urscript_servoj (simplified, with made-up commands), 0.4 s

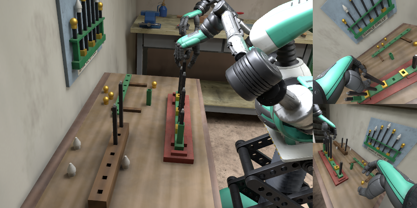R joints 102 100 -54 99 135 -81 -16, 426 -395 278, 2 42 -91, 84 49 24, 43, tips 15 18 124, 24 75 126, 6 76 125, -10 41 66, -21 39 60. L joints 140 30 -81 113 88 -95 83, 453 -2 271, 3 -4 -100, -100 1 -3, 12, tips 15 -28 124, 15 -66 126, 7 -43 70, -10 -41 62, -21 -40 56. Torso joints 130. Base. Camera 497 935 615, 5 -88 -48, -100 -8 5
right: servoj([1.7749, 1.7462, -0.9368, 1.7225, 2.3639, -1.4212, -0.2867])
right: rq_move(142)
right: set_thumb([0.015, 0.018, 0.124])
right: set_index([0.024, 0.075, 0.126])
right: set_middle([0.006, 0.076, 0.125])
right: set_ring([-0.010, 0.041, 0.066])
right: set_little([-0.021, 0.039, 0.060])
left: servoj([2.4436, 0.5182, -1.4197, 1.9641, 1.5412, -1.6632, 1.4512])
left: rq_move(224)
left: set_thumb([0.015, -0.028, 0.124])
left: set_index([0.015, -0.066, 0.126])
left: set_middle([0.007, -0.043, 0.070])
left: set_ring([-0.010, -0.041, 0.062])
left: set_little([-0.021, -0.040, 0.056])
set_torso([0.130])
set_base([0.000, 0.000, 0.0000])

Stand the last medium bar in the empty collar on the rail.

right: servoj([1.7759, 1.7437, -0.9340, 1.7224, 2.3618, -1.4224, -0.2831])
right: rq_move(141)
right: set_index([0.024, 0.076, 0.126])
right: set_ring([-0.010, 0.041, 0.065])
left: servoj([2.4926, 0.5307, -1.3917, 1.8333, 1.5933, -1.6968, 1.3182])
left: rq_move(223)
left: set_thumb([0.015, -0.028, 0.125])
left: set_index([0.015, -0.065, 0.126])
left: set_middle([0.006, -0.043, 0.073])
left: set_ring([-0.010, -0.041, 0.066])
left: set_little([-0.021, -0.039, 0.060])
